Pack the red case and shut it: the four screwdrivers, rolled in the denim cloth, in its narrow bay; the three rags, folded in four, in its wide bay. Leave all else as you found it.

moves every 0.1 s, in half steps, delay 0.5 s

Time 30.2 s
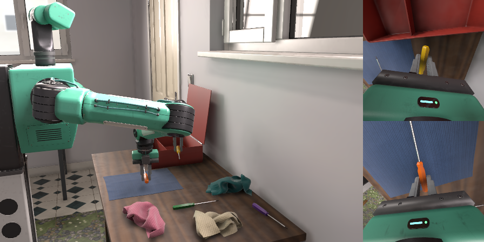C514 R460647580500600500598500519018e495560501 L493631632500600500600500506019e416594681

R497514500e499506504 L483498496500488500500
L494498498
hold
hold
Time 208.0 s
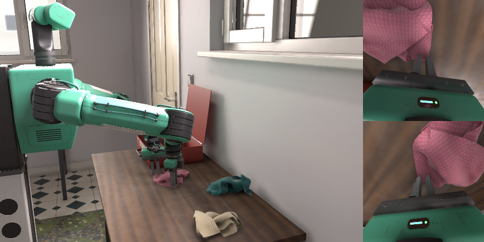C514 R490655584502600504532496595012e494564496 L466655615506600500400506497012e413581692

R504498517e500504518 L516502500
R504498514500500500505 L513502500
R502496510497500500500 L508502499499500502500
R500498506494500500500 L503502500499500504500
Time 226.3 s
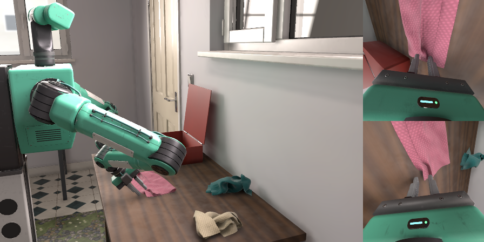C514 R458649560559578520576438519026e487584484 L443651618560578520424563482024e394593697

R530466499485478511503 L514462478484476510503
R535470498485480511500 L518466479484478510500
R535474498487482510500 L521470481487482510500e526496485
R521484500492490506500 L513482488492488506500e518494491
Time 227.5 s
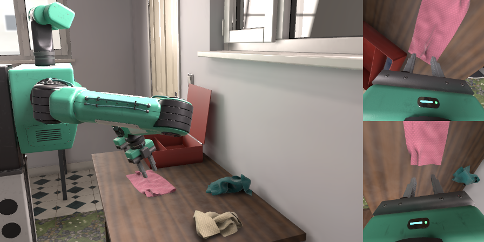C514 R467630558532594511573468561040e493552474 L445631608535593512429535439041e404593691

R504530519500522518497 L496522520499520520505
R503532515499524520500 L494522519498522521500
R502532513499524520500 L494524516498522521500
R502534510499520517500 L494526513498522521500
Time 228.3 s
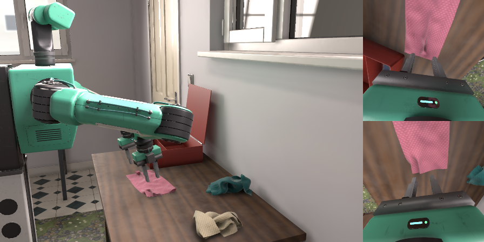C514 R469639563515599504589484543035e493558477 L444638614518598505413518455046e399589697

R499530502499506504500e499514507 L497530503499506507500
R499528502499504504500e499514507 L497528503499506504500
R499522502499504504500e499512504 L497524503499506504500
R497512500 L497514500
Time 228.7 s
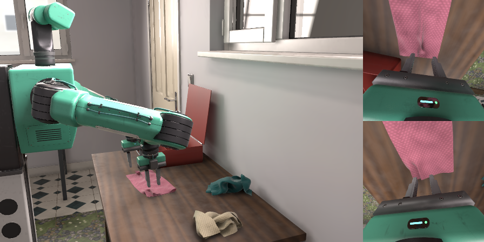C514 R470647564505600501594495533032e492563479 L443644616506600502406506467046e398588698

hold
R497498497500500500497
R498498499500500500508
hold
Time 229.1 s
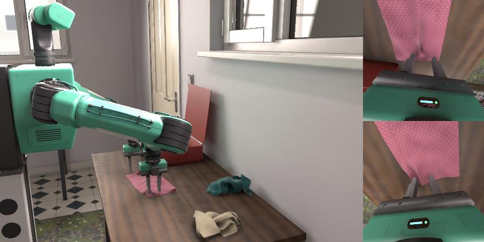C514 R470654565501600500596499530032e492567481 L443651617501600501404501472046e397590698

hold
hold
hold
R496498499500500500495 L498498499500500500494
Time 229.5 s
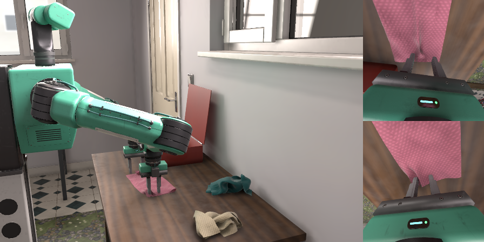C514 R470655565500600500596500529029e492568481 L443652617500600500404500473046e397590697

R496498499500500500490 L498500499500500500486
R496500499
R497500497500500500495 L498500499500500500492
R495498496
R494498498500500500495 L498498499500500500490
L498498499500500500490
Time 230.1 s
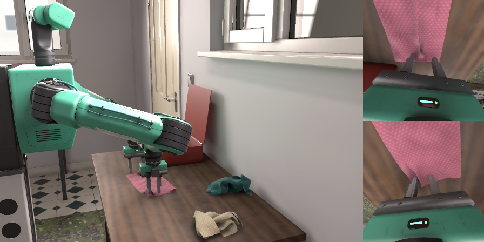C514 R469655565500600500596500529030e492568481 L443652617500600500404500473040e397590697

R496500499500500500497 L500498500500500500495
hold
R496498499501500498495 L498498499500500500495
R496498499
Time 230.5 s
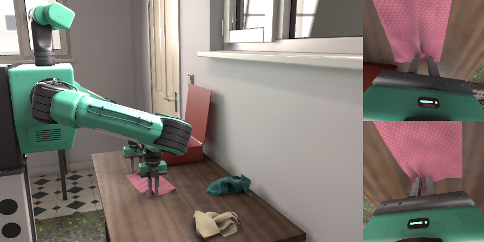C514 R469655565500600500596500529015e492568481 L443653617500600500404500473024e397590697

R495498496500500500500
hold
hold
hold
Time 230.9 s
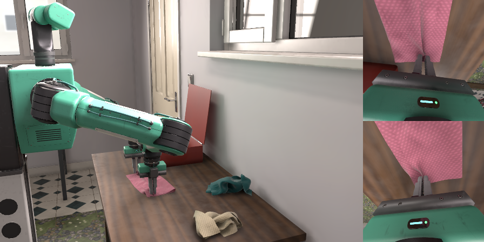C514 R468655564500600500596500529003e492568481 L443652617500600500404500473009e397590697

R502482501 L503482500498500499500
R506464502502500501500 L509466502497498497500
R512456502504500501500 L515460504
R516458503 L519462503497498500500
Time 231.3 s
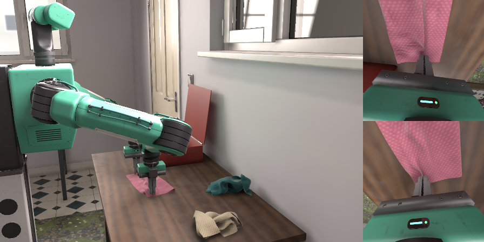C514 R468655564500600500596500529002e491569480 L443652617500600500404500473003e397590697

R522458505502500501500 L521464502497498500500
R525460505502500501500 L526464506496498499500
R529460506503500503500 L532462509496498502500
R535462508503498505500e503474497 L536464510496500505500e521476500
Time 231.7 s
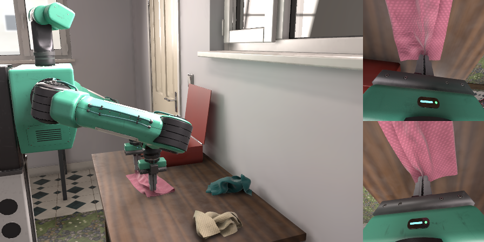C514 R469650565499600501596500529002e492567480 L445648618501600499404500472003e397589698

R545462512501498508500 L543466511495500506500
R551464514501500508500 L549468513495498506500
R554470517501500508500 L551476514495498506500
R555480515501498508500 L551486514495498506500
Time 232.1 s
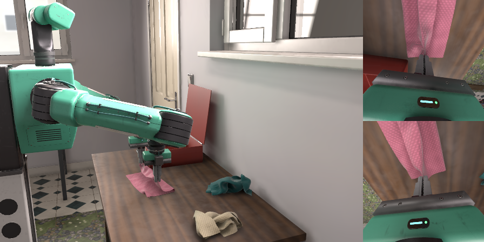C514 R474641566499600503596501529002e492561477 L450640619500600496404499471003e399585699

R555488515499498507500 L551494514495498506500
R554496514499498507500 L551496514495498506500
R554498517501498508500e505502525 L549498513496498507500
R554498514501498508500e507498532 L547498513496498507500
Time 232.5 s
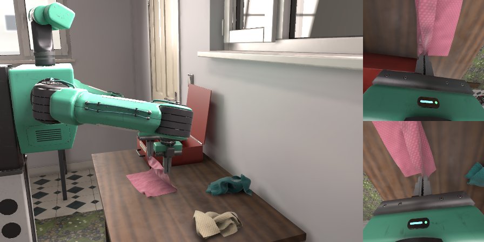C514 R485633569492600504595506529002e493556477 L461633622496600492405494470003e404581699

R547498513499500507500e505504531 L542498512496498505500
R542498512499500504500 L538498511497498503500
R538500511499500502500 L535498508499500504500
R533502510499500502500 L532502509
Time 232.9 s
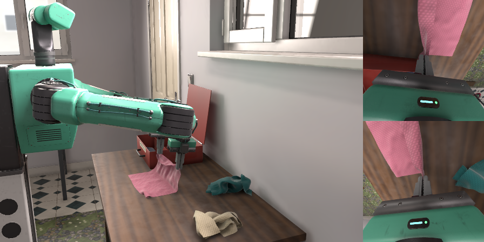C514 R497631573485599503594513531002e494556480 L473632625490599488406487469003e409579696

R531502510500500503500 L528502508
R526502509 L523502509499500502500
R522502508499500502500 L520502507
R518500507 L517502504
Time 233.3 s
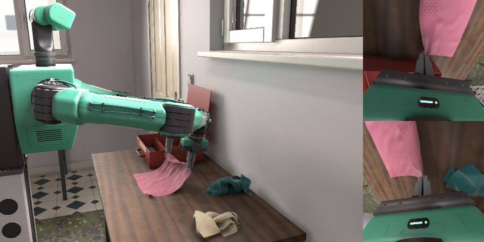C514 R508631576480598503593518531002e495556486 L482632628486598486407482468003e414579692

R510500503 L510500503
R503498500500500500500 L502498501500500500500
hold
hold
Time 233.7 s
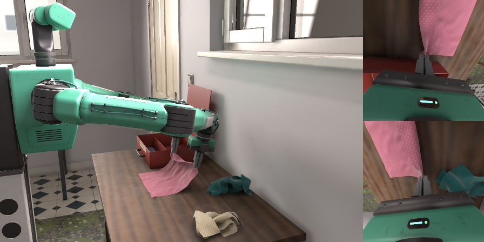C514 R515632578479598502593520531002e495558491 L489633630484598485407480469003e418579689

hold
R480492493502500494500 L485500496502500494500
R463486487503500487500e499482467 L474500491505500488500e483496517
R456484484503500484500 L465500489506500487500
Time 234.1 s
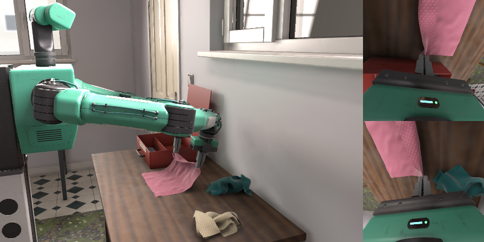C514 R517632579478597502593521531002e495558494 L491633631484598485407480469003e420579687

R453486484503500484500 L465500489507500485500
R455492485504500483500 L467504490507500485500
R456496484504500483500 L468504491507500485500
R453500484503500484500 L467506490507500485500
R449502483503500484500 L465506489507500485500
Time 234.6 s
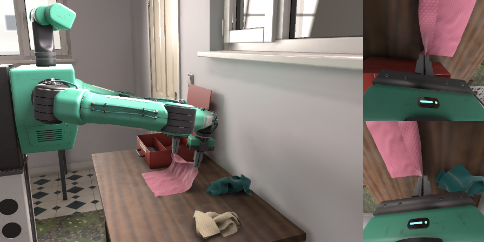C514 R514631578483598503594515532002e495556490 L488634630488598487406484469003e417578690

R449508483502500486500e497494482 L464510490506500487500
R449512483502500486500 L463514487508500488500
R453514484502500486500 L467516490509500486500
R455518483502500486500 L468516491509500486500
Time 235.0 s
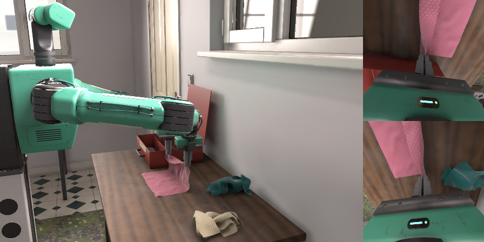C514 R504629574496600506595502532002e494554481 L481634628499600492405497468003e411579694

R456524484499500492500 L469520490
R458528488497500500500 L469522490503500500500
R462532489495500503500 L472526492502498504500
R465536489495500503500 L475528492502500507500
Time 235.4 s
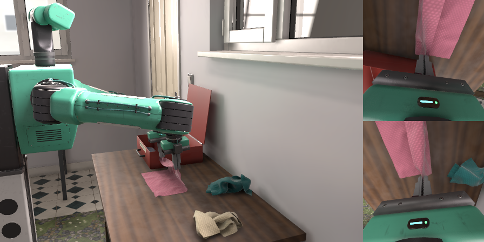C514 R493631571508599508594490532002e493553477 L473637625510599498406509468003e406581697

R468538489496500505500 L478526492502500507500
R472536490496500505500 L478526492502500507500
R477532491495500506500 L482524493499500507500
R481530494496500507500 L485522496498500509500
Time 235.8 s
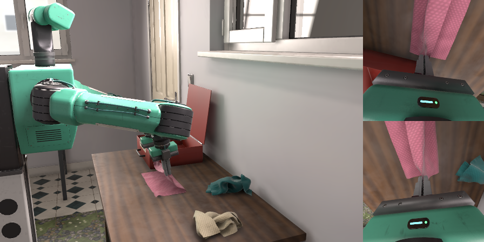C514 R484636568514599508594484532002e493556476 L467641623516599502406515468003e403584697

R483528496498500509500e499512504 L487518497498500509500
R485524496499500507500 L488516495498500509500
R490520497498500506500 L493514496496500507500
R493516496498500506500 L496512499498500506500
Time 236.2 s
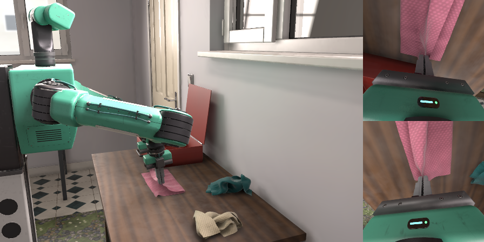C514 R477645565511599504594489532002e492562478 L462648622510599503406511468003e403587696

R497512497498500506500 L500508500
R501510498 L502506501
R504508501 L503506503499500502500
R507504504500500503500 L505506504
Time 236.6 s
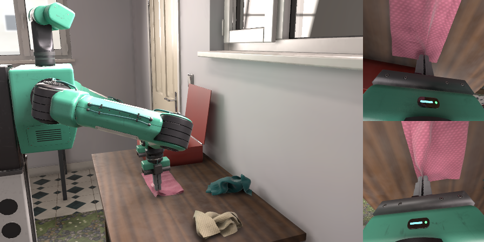C514 R473651564505600502595495532002e492565479 L459652621504600502405504468003e403589695

hold
R502502501500500500500
hold
hold
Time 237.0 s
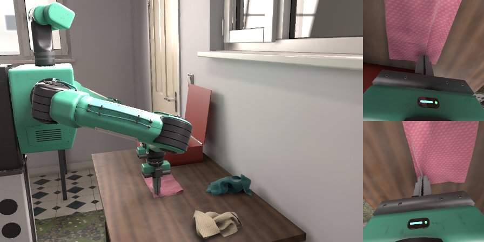C514 R473655564501600500595499532002e492567479 L460654621501600500405501468003e403589694

R498500499500500500510 L497502500500500500506
R497500497500500500507 L494502498502500501513
R496500499 L491500498
R496496499501500498505 L490496497500500500511
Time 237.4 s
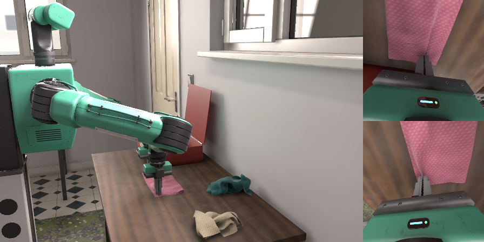C514 R474655564500600500595500532002e492567480 L460655621500600500405500468002e403590694

R494494498 L487498497
R493496496500500500510 L487498497501500498512
R491498498 L485498496
R493498499500500500505 L484498494500500500509
R494496498 L488498495
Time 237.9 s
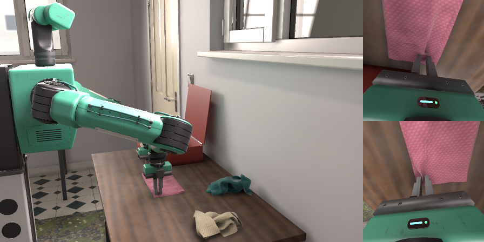C514 R474656564500600500595500532009e492567480 L459655621500600500405500468015e403590694

R495494496500500500505 L491496495
R497486497 L492486494500498500500e504492501
R500476497500496500504 L495476493498494499500e506488502
R503468497500486500500 L498468490500484497500
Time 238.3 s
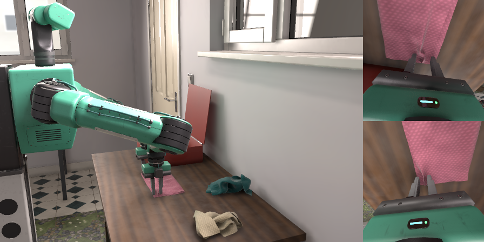C514 R473655564500600500595500532020e492567479 L457655620500600500405500468038e402590695

R505464497499474502503 L497462485502474494500
R510460498499468504500 L497458479501470493500
R515456497500470503503 L498454477500470494500
R518452497500472503500 L499452476501472496500
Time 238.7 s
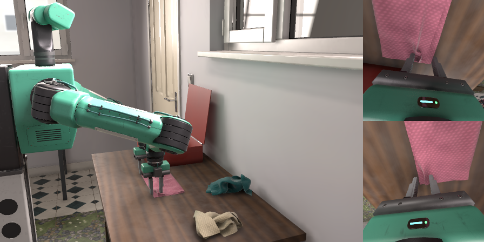C514 R472654563500600500595500532030e492566479 L455654619500600500405500468047e402590695

R518454497500474503500e503466497 L498454475501476496500
R513472498499486502500e503476500 L497472485500486497500
hold
R497498500
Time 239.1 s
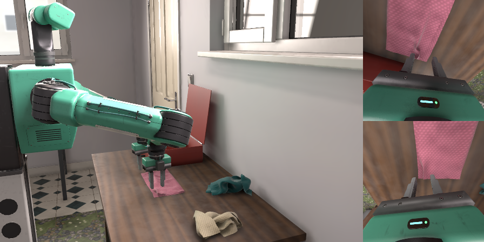C514 R474646563498600499588502548037e492561478 L454646616504600501412504452047e403589695

hold
R500498500500498500500 L498498496501498498500
R509498502502488501500 L501496483500490497500
R520496504502480504503 L505494473498480496500
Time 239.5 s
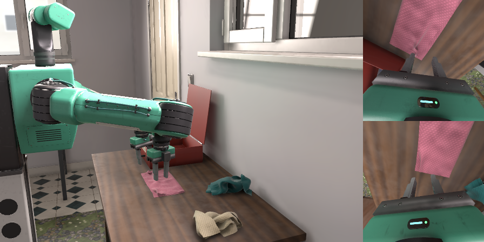C514 R478638562497600499578503562040e493554476 L455638611507600502422506438047e407589692

R526494506500476506500 L507494467500472494500
R525494508500472506500 L508496462500470494500
R523494509500470506500 L508496460498470493500
R525496508500470506500 L508496457498470493500
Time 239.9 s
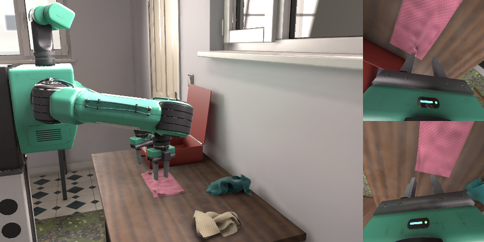C514 R478637563497600499578504563040e493554476 L454637611507600502423507437047e407589692

R525496508500470506500 L508498457499468492500
R523498509502470507503e504496517 L511500457499468492500
R521498510502468507500 L513500453498466493500
R521498510503466505503 L513500451497464495500e526520451
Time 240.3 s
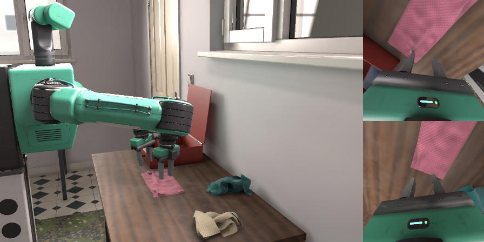C514 R483637564493600498565506576043e493553477 L456637604510599503437509423047e411593686

R521502512505466504500 L515502448495464496500e536500454
R521506512505468504500 L520506446495466496500e537496453
R520508514505468504500 L523512448495466496500e527510449
R518510513506466505500 L524514450495464496500
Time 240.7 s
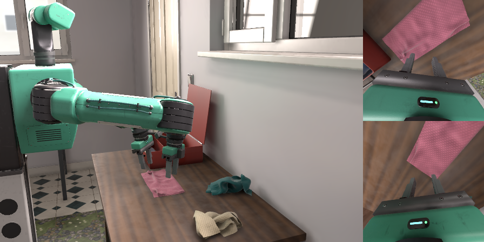C514 R489636566488599497545508589043e494553480 L459636595515599505458511410047e417598677

R514512512506468505500 L523514454495466496500
R510514513506468502500 L522516458495468496500
R505516512506470502500 L520520467497472497500
R501518508506474502500 L516522475497478497500
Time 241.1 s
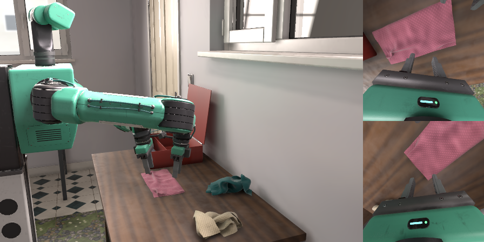C514 R494637569485599496520507598046e494553483 L463637583517598507484509402047e424600666

R495524506506476502500 L514524478497482497500
R493530505504480501500e500514513 L514526480498484499500
R489534504504482501500 L513528485498486499500
R489532504506484500500 L511528491498486499500
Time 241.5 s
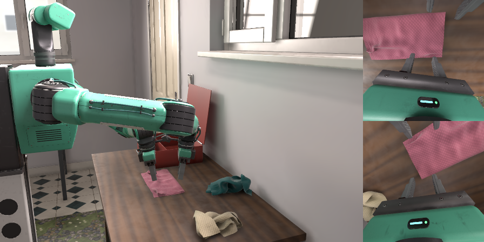C514 R497640571482598496494503600046e495556487 L469641573517598508511506401047e427605654

R492520501503492500500 L504516495
hold
L497498500
hold
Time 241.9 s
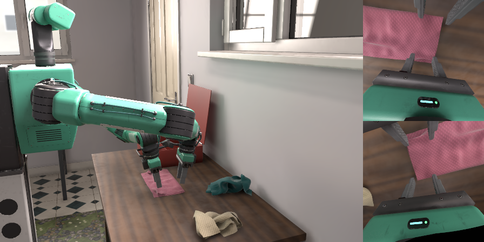C514 R497646573481598496476499597046e495560489 L473647567517598509527504404047e427609647

hold
hold
hold
hold
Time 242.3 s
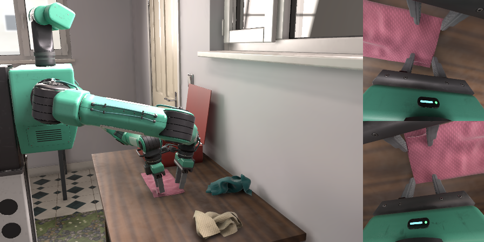C514 R496651573481598497469497595046e494562489 L475651566517598509533504406047e427610644

hold
R498506499 L505504504500500497500
R497514497499500502500 L510510506
R497516497 L510512506501500498500
R497514500500500503500 L507512504
R497510500 L503510500500500497500
R497506500 L500508500
R497504500 L499506502
R497502500
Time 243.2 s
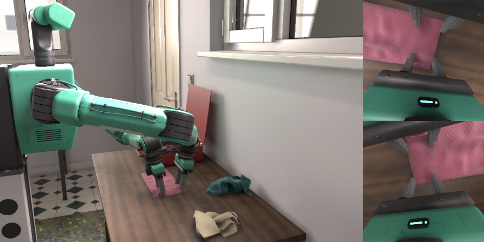C514 R496652573480598497469497595046e494563490 L476652567518598509532503405047e427610645

R497502500 L499504502
hold
hold
R496502502500500500496 L497504503502500501496
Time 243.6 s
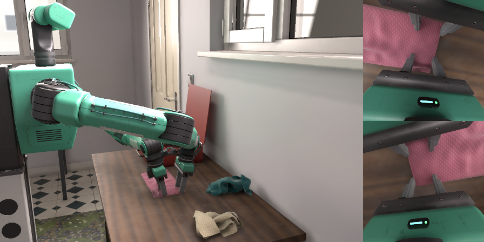C514 R496655572479598497469496595046e494565490 L478655567519598510533503405047e426611644

R496502505500500500490 L498504506502500501490
R496502505 L496504507
R495500506500500500496 L496504507500498500496
R495500506 L496504507
R496500507500500500495 L498502509503500500495
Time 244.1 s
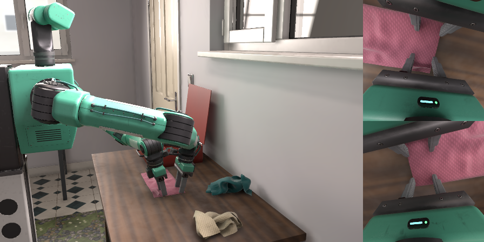C514 R496655573479598497469497595047e494565490 L478655567519598509532503405047e426611645

L497502510
R496500505500500500495 L496502507502500501495
R495500506 L496502507
R495500506500500500495 L496502507500500500495
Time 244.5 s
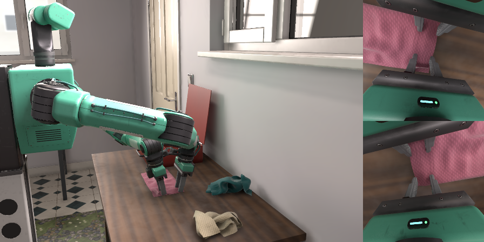C514 R495655573479598497469497595033e494566491 L477655567519598509533502406034e426611645

R496500505 L496502507
R496500505500500500495 L496502507500500500495
R496500505 L496502507e501494508
R498500506500500500496 L496502507500500500495
